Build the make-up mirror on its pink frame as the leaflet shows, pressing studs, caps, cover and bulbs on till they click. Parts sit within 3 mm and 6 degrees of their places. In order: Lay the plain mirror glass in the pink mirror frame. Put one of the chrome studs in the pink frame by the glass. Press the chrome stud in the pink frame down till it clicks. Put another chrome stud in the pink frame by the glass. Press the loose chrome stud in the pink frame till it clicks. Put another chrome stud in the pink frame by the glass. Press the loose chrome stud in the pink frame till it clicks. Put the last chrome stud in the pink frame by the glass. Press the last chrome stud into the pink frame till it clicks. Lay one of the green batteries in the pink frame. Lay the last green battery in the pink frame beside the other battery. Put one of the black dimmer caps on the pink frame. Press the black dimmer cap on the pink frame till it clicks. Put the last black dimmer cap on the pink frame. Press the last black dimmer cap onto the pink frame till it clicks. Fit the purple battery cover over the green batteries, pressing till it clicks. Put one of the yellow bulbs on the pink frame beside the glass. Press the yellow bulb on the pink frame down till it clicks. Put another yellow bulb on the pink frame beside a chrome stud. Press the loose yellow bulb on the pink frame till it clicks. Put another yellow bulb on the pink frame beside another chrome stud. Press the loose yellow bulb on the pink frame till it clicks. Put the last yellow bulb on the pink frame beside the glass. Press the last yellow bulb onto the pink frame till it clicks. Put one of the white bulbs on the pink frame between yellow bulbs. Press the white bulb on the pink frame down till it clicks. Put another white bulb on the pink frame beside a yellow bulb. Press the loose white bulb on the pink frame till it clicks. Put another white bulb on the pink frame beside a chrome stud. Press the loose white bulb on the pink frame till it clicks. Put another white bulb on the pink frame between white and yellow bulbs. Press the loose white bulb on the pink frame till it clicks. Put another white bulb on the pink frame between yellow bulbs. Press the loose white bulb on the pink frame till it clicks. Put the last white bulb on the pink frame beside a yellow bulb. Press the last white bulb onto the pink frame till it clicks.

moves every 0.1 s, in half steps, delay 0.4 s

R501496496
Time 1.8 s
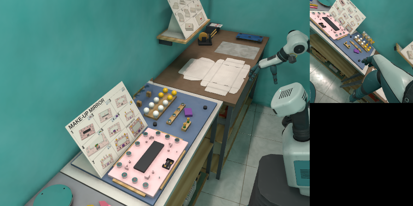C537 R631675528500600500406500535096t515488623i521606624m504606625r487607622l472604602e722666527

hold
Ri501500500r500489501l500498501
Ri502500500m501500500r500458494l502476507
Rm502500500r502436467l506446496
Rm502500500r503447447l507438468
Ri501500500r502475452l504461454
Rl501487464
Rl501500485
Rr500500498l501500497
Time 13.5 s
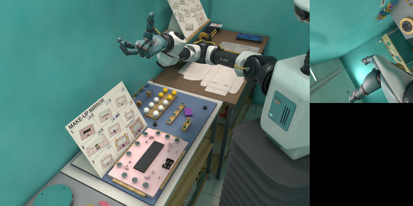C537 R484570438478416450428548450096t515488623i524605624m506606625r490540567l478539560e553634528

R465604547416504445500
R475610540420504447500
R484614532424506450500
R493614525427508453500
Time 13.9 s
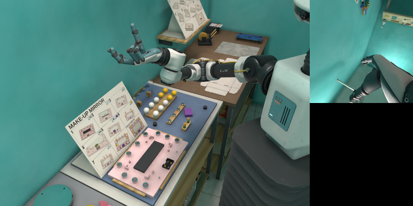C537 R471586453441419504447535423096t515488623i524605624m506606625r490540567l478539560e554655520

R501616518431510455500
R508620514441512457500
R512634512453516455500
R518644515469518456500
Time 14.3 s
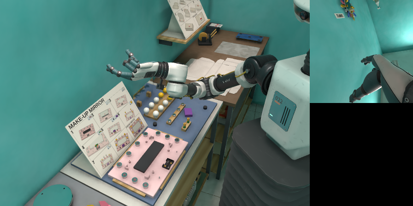C537 R466611464418461542452506413096t515488623i524605624m506606625r490540567l478539560e559673509

R523646516481518456500
R531642518489518457500
R538630515493518462500
R540612513496516467500
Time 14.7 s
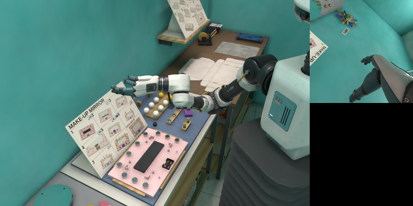C537 R467641468418508557442488419096t515488623i524605624m506606625r490540567l478539560e567686498

R539592509495512471500
R535574506496510475500
R530558505498508479500
R522540502499506486500
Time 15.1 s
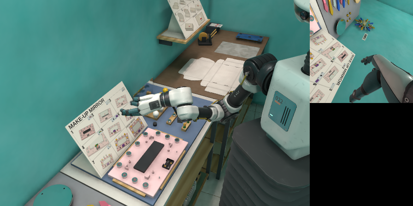C537 R475671473432534565431500428096t515488623i524605624m506606625r490540567l478539560e579693491

R514522500499504492500
hold
hold
hold
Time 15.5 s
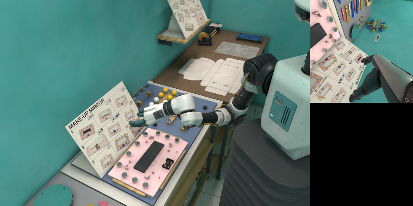C537 R482686475443546568427511433096t515488623i524605624m506606625r490540567l478539560e588695488

hold
hold
R499496494
hold
R501496496
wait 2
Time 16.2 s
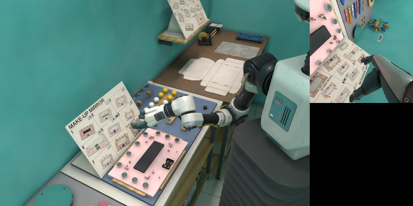C537 R483688475445547569426512433096t515488623i524605624m506606625r490540567l478539560e589696487

R500496500500502500500t500501500i500499500m500499500
R495492515498510500500t500512501i500485501m500488500
R492490535496520501500i500485501
R488486557494528501500t500514501i500487500m500488500
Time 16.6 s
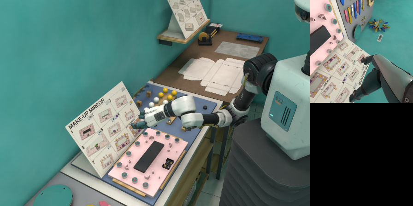C537 R483688475445547569426512433096t515488623i524605624m506606625r490540567l478539560e589696486

R485484571494534501500t500511500i500489500m500488500
R484482576494538501500t500512500i500488500m500488500
R485482574494540501500t500513500i500488500m500488500
R487482573494540501500t500512500i500488500m500488500
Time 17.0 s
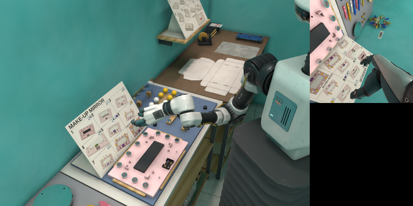C537 R483687479450548572422511438083t515497624i524593626m506597625r490540567l478539560e587694490

R487482573494538501500t500511500i500488500m500488500
R486482577493538503500t500509500i500488500m500488500
R486482577493538503500t500509500i500495500m500488500
R488482579491540503500t500509500i500496500m500495500
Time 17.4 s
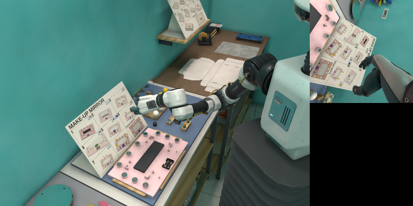C537 R480685495470552580408508460056t515511624i524580625m506583625r490540567l478539560e578684505

R488482577492538501500t500504500i500498500m500496500
R488480579493538503500t500504500
R490482579493538503500t501509498i499494499m500494498r500501498l501500498
R491484584491538503500t500501500i500499500m500499500r500500499l501500499
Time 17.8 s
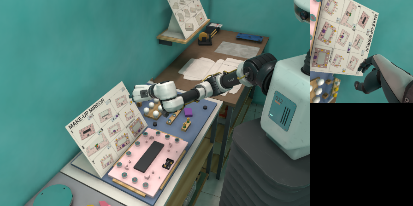C537 R478682512492556582401505487030t515523625i524566625m506569626r490540567l478539560e570671517

R493486586489538502500i500501500
R492490592489536504500t499497501r500500501
R491500596487534506500
R486520599482528509500
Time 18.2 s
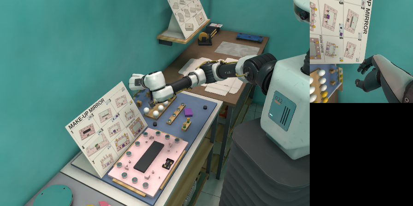C537 R477679529514561578401504515019t515530624i523564625m506564625r490540566l478539560e564657524

R485540595478520512500
R485560587475514514500
R486574579475508516500
R489584571474502518500
